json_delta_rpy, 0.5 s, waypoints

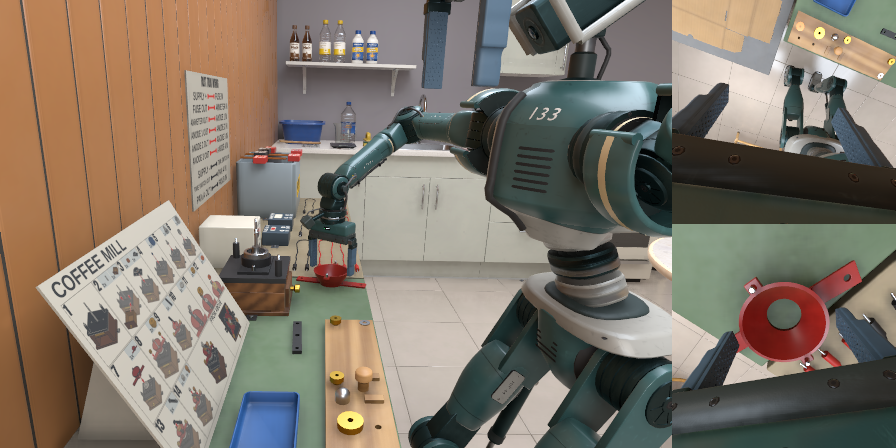R 353 -405 807, 0 0 -100, 74 -67 0, 104. L 350 261 1248, 0 0 -100, 0 -100 0, 110. Base. Camera 533 688 1224, -16 -95 -26, -99 16 3

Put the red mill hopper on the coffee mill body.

{"right": {"position": {"x": -0.1, "y": -0.2, "z": -10.9}, "rotation": {"roll": 0.4, "pitch": -0.3, "yaw": 0.0}}, "left": {"position": {"x": 0.0, "y": -0.3, "z": -0.1}}}
